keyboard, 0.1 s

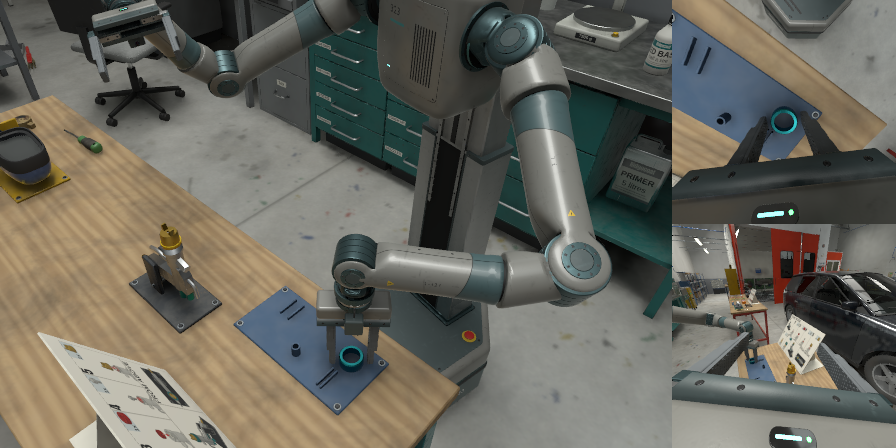R -364 425 946, 38 19 -91, -92 15 -35, 128. L 36 862 601, 0 100 0, 100 0 -1, 61. Base. Camera 889, 0 66 75, 100 -1 0

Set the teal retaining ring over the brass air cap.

-
